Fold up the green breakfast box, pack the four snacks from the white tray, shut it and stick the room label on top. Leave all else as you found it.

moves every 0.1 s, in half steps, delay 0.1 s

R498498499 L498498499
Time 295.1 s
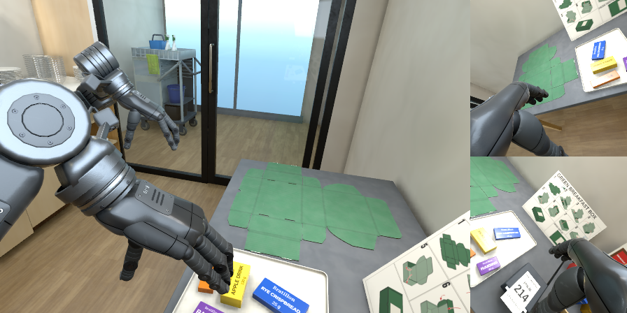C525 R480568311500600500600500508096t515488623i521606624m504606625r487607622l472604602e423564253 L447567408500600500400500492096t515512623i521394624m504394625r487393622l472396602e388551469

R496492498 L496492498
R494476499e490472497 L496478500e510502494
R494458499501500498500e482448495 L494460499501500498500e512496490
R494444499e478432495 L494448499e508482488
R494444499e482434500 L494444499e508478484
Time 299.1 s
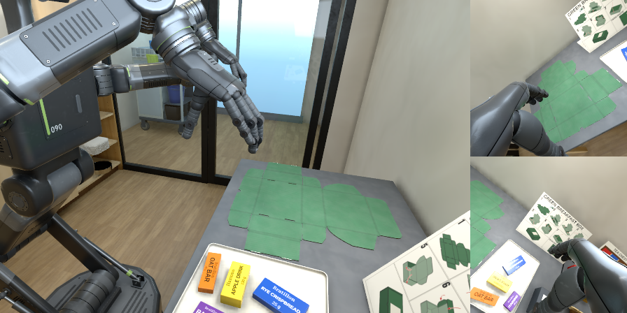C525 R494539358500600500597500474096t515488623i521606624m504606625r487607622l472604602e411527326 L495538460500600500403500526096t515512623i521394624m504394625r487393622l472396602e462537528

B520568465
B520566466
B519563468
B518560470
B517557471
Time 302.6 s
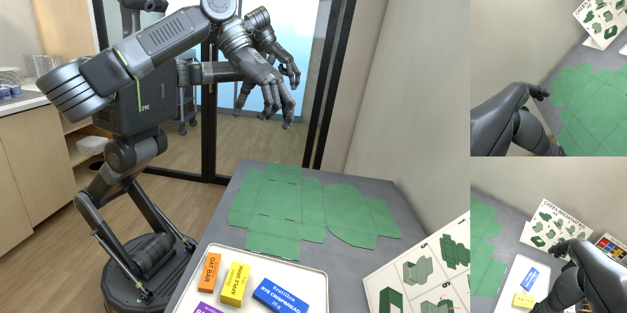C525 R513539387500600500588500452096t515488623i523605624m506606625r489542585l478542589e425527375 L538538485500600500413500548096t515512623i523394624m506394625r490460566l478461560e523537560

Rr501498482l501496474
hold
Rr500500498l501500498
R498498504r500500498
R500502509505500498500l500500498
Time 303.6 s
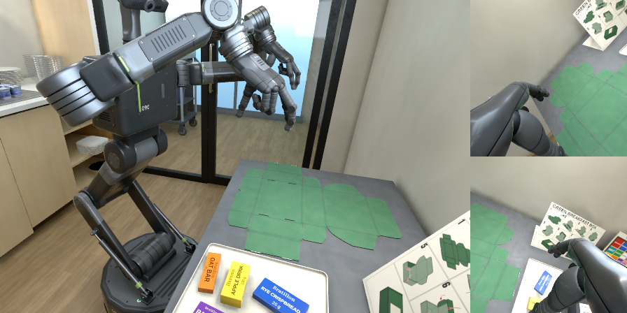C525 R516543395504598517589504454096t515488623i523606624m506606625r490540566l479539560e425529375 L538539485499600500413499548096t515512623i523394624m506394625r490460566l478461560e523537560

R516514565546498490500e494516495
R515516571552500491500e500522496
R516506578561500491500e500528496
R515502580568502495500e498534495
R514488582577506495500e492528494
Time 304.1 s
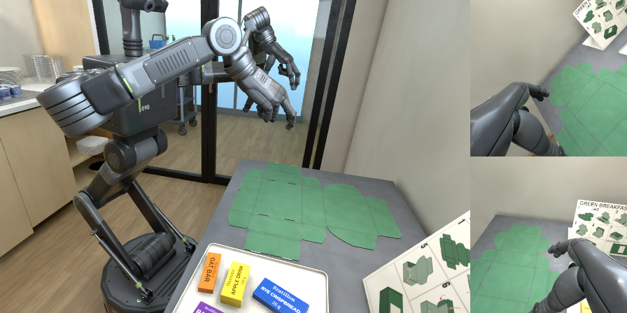C525 R521545413511582556590516459096t515488623i523606624m506606625r490540566l479539560e424533374 L538539485500600500413500548096t515512623i523394624m506394625r490460566l478461560e523537560

R510478575584510499500e492528494
R510466568590514504500e488532494
R511462553596516510500e494538495
R516450535604520513500e489538494
R518454514608522518500e489540494
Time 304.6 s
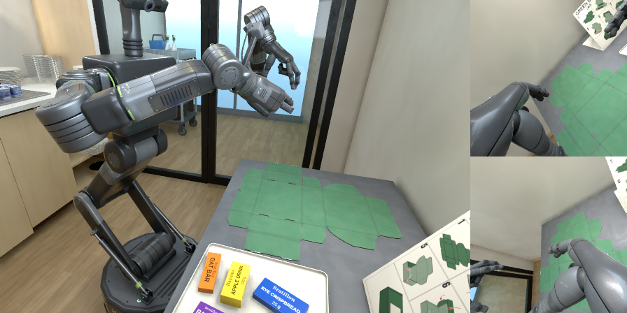C525 R526534432521511597584549477096t515488623i523606624m506606625r490540566l479539560e422543372 L538539485500600500413499548096t515512623i523394624m506394625r490460566l478461560e523537560

R514464503602524517500e480548494
R503494504585522510500e476558494
R495502509572522504500
R508494497579524509500
R531480471598526519500
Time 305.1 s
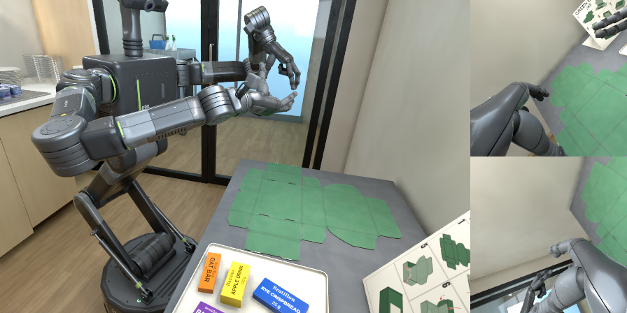C525 R528528432539449577577563503096t515488623i523606624m506606625r490540566l479539560e418553371 L538538485500600500413500548096t515512623i523394624m506394625r490460566l478461560e523537560

R551482445613528529500
R559504429621528536500
R557532421623530537500
R548562421622530539500e530536525
R538590427621532540500e527534525
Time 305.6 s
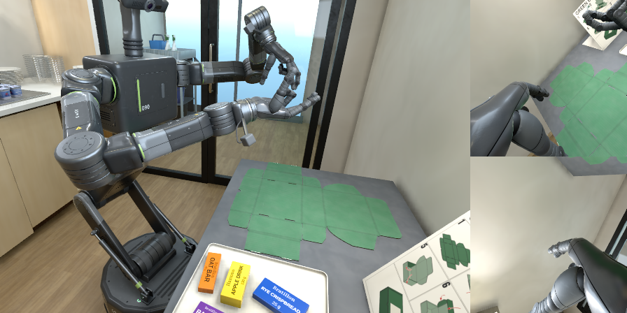C525 R543529413567427490567555550096t515488623i523606624m506606625r490540566l479539560e423563376 L538538485500600500413500548096t515512623i523394624m506394625r490460566l478461560e523537560

R525614439617534539500e527532525
R511632454613538538500e525532529
R494644472608540540500e524532528
R480646492600542541500e523530530
R465650507595544543500e521530529
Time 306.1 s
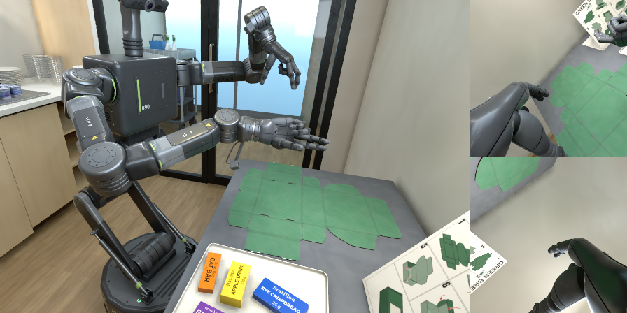C525 R546568397563509423576513563096t515488623i523606624m506606625r490540566l479539560e430573384 L538538485500600500413500548096t515512623i523394624m506394625r490460566l478461560e523537560

R458636512591548543500e521520524
R461610505586548538500e520504517
R473578495579544530500e519490507
R483546489571542523500e517480502
R486532493564538520500e515480501
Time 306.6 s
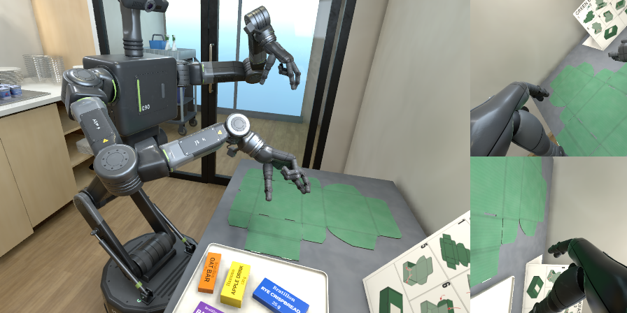C525 R537596399524573436593502537096t515488623i523606624m506606625r490540566l479539560e434575387 L538538485500600500413500548096t515512623i523394624m506394625r490460566l478461560e523537560

R488518498559536517500e512480502
R487514504553534514500e511482501
R487508507547532513500e511484501
R489502508541528512500e509486500
R492500507536524512500e508488502
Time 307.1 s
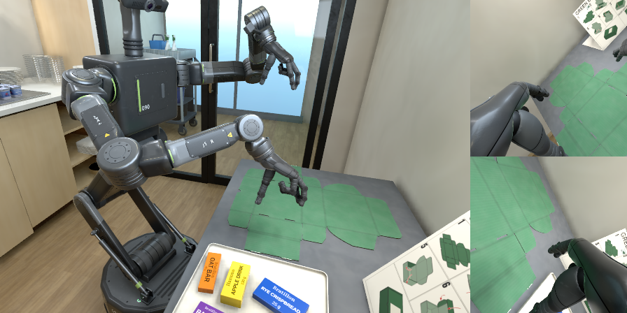C525 R533602401496598478600505505096t515488623i523606624m506606625r490540566l479539560e437570387 L538538485500600500413500548096t515512623i523394624m506394625r490460566l478461560e523537560

R494496508531520509500e508490502
R494496508525516508500e506492501
R495496506517512507500e504494500
R495496504512508504500e502496501
R496496503506504501500
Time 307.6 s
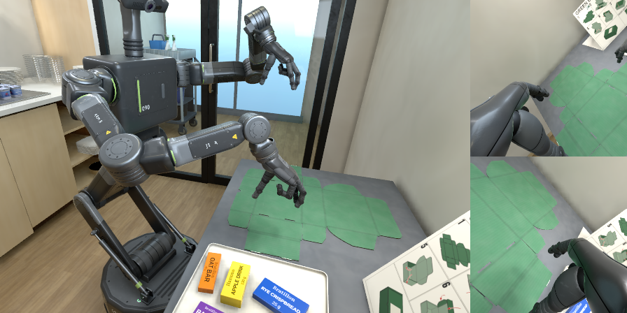C525 R532602403488599499599512494096t515488623i523606624m506606625r490540566l479539560e438568387 L538538485500600500413500548096t515512623i523394624m506394625r490460566l478461560e523537560

hold
hold
R498498499500500500500
hold
R501500498t500504501i500493501m500496500 L503508504t500496501i500507501m500504500
R508508493t500509501i500488501m500491500 L517542511502498501500t500491501i500512501m500509500e491502538
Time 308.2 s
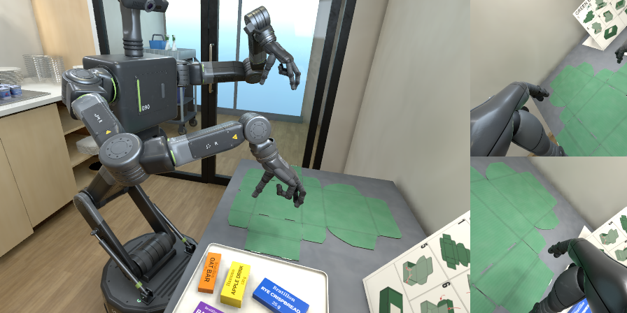C525 R531602404488599501599512493096t515488623i523605624m506606625r490540566l479539560e438568387 L538538485500600500413500548096t515512623i523395624m506394625r490460566l478461560e523537560

R515516488t500511501i500486501m500488500 L532576521501498503500t500489501i501514500m500512500e484510566
R518520487t500513500i501488500m500488500 L543592527500498504500t500487500i501512500m500512500e483526563
R521522486t500512500i500489500m500488500 L543594527500498504500t500488500i500511500m500512500e486540545
R521522486t500511500i500496500m500489500 L541592526503496504500t500489500i500506500m500511500e486542540
R520522483t500506500i500497500m500495500 L539592525t500494500i500504500m500505500e486544531
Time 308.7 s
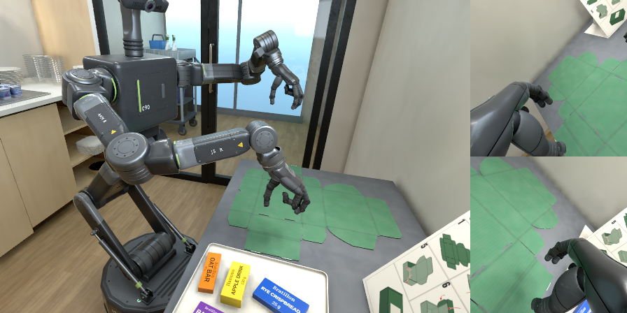C525 R537608400487599501599513493062t515508624i523584626m506586625r490540566l479539560e442568390 L549562491496600502412496546062t515492624i524417625m506414625r490460566l478461560e519544574

R519520485t500501500i500499500m500499500 L540592523501496503500t500499500i500501500m500501500e486548527
R517520484t500508500i500494500m500497500r500501498l500501498 L542592524501496503500t500493500i500505500m500503500r500499499l501500499
R519522485t499500500i500500499m500499500r500501500l500500499 L541592526501498503500t499500500i500501500m500501500r500499500l501500500
R519522485t500499500i500501500m500499500 L541590526503498504500t499500500i500499500m500501500
R520520483t500498500i500502500r500500501 L542592524503496504500t500502500
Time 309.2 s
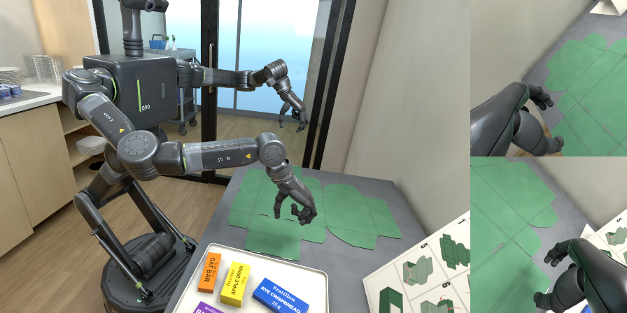C525 R542613396487599501599513493054t515513624i524581625m506583625r490541566l478539559e445568394 L559584497493600503411493545054t515488624i524420625m506417625r490460566l479461559e516553579

R517522484m500499500 L542592524
R513526489 L539592525501496503500
R508530493 L539590525
R506532497 L540590523501498503500e496526495
R505532496 L539592520502498501500e499524488
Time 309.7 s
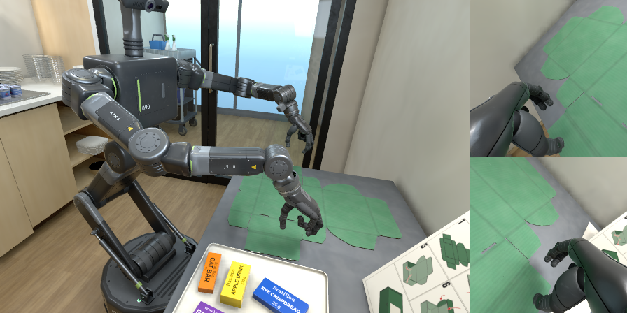C525 R546621394488599501599513493056t515511624i524583625m506582625r490540566l478539559e450569400 L571610504489599504410488542056t515489624i524418625m506417625r490459566l479461560e513562580

R504532497 L530596511502498501500
R504528497 L519586503
R501516498 L507552499
L499514497
hold
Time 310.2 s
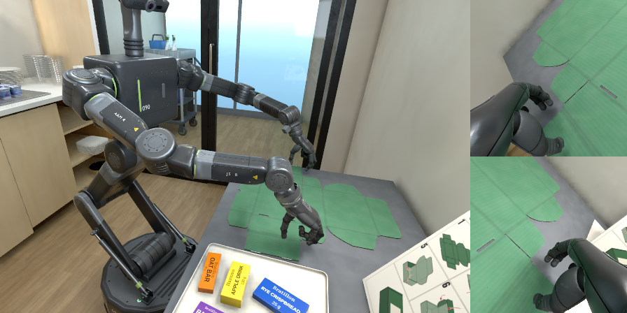C525 R548627393488599501599512493056t515511624i524583625m506582625r490540566l478539559e452570403 L576628506488599505410487541056t515489624i524418625m506417625r490459566l479461560e513568577

hold
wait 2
L498496499
R496496498 L496494498
hold
hold
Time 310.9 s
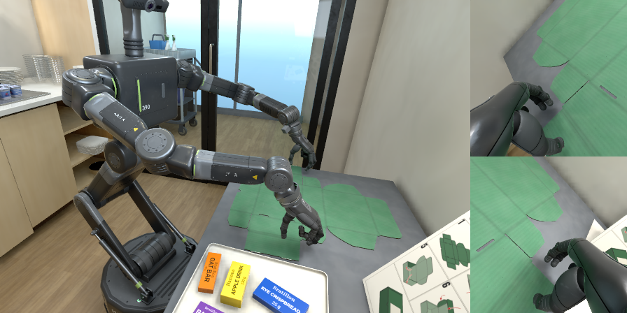C525 R547627393488599501599512493056t515511624i524583625m506582625r490540566l478539559e452570403 L576627506489599505410488541056t515489624i524418625m506417625r490459566l479461560e513568577

R496496500
hold
R495510502 L496508500
R494528503 L495526502
R492534503 L492534503
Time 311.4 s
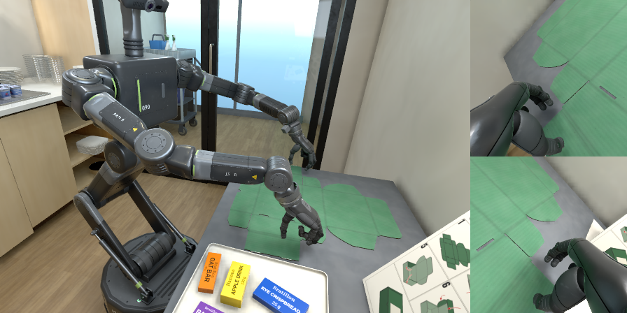C525 R547629393488599501599512493056t515511624i524583625m506582625r490540566l478539559e452571404 L576629506489599505410488541056t515489624i524418625m506417625r490459566l479461560e513569577

R493528501 L493528501
R488516501 L487518502
R479510505 L480508503
R461508518m500501500 L461508518
R440508537 L442508538
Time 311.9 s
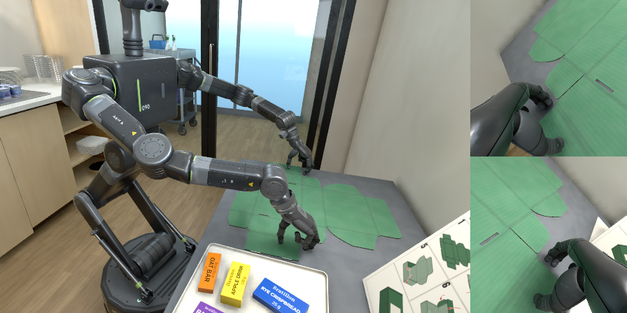C525 R545633394489599501599511493057t515511624i523584625m506582625r490540566l478539559e450574403 L574633506490599504409489541057t515489624i524416625m506417625r490459566l479461560e512570578

R427508550i501497500e432536449 L429508553m501501500
R421508556i501496500e437530456 L425506558i500504500
R423508557m501500500e445526467 L425506558
R426508556i500496500 L426506556
R427508554 L426506556i499504501m499501501
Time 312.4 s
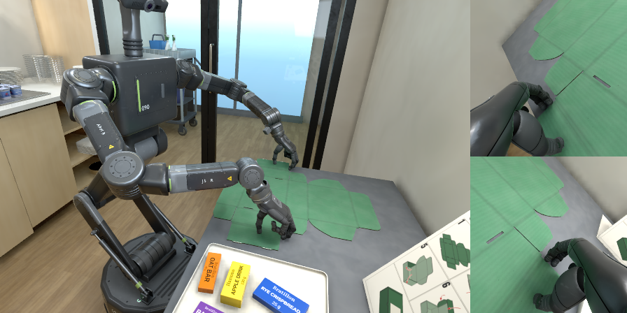C525 R528633407490599500599510492056t515511624i524583625m506583625r490540566l478539559e431583390 L557633519491599504409490541057t515489624i524416625m507418625r490459566l479461560e502564597

R424508555 L427506554
R424508555i500498501 L426508556i499505500
R427508554 L426508556
R443508540m500500501 L444508543
Rm499500500 L471506521i499503500m500499500
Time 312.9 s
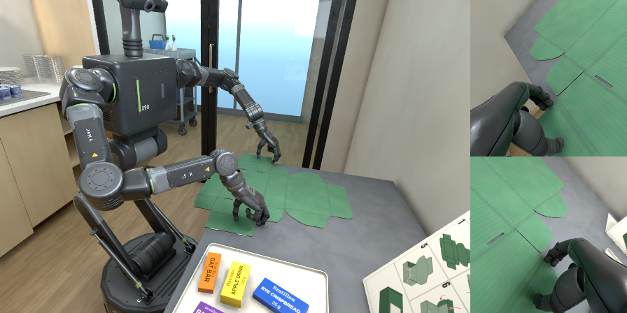C525 R513633419490600501599510492056t515511624i524583626m507583625r490540566l478539559e422588387 L542633532491599504409490541055t515489624i524418625m506418626r490459566l479461560e493556608

L491506504
hold
Ri500498500 Li500502500
hold
R495510497 L496506498i500501500 B499501500
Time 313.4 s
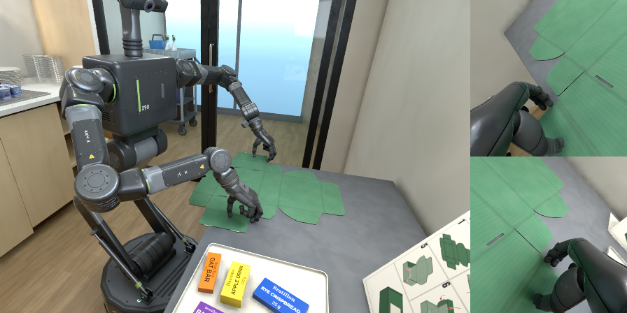C525 R510633422490599501599510493056t515511624i524582626m506583625r490540566l478539559e420588387 L539633534490599504409489541055t515489624i523419625m506417626r490459566l479461560e491553610

R497508494 L496506495 B498503499
R496508491i500499499 L495506493i500500501 B497505499
R497508489 L496506491 B496506498
R498508486 L498508487 B496507498
R499508484i500499500 L497508485503498504500 B495508498
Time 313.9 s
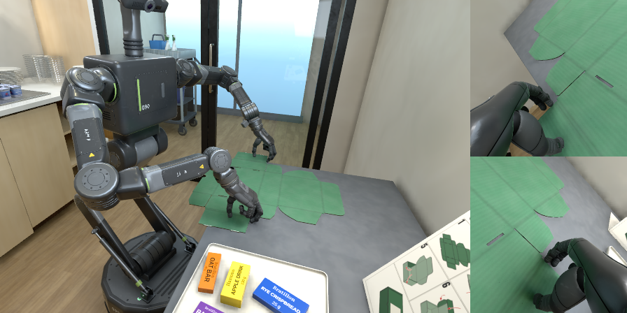C525 R509633422489599501599511492056t515511624i524581625m506583625r490540566l478539559e419588389 L539633534490599504410489542055t515489624i523419626m506417626r490459566l479461560e493555611

R501508480m501499501 L496508482i500499500 B494509498
R502508479501498503500i500500501m501499501 L497508480 B493510497
R501508476 L497508480i501499500 B493512497
R501508476500498504500 L496508478501498503500i501499500e515512483 B492513497
R502508474i500501500 L497508476i501499500 B492513497
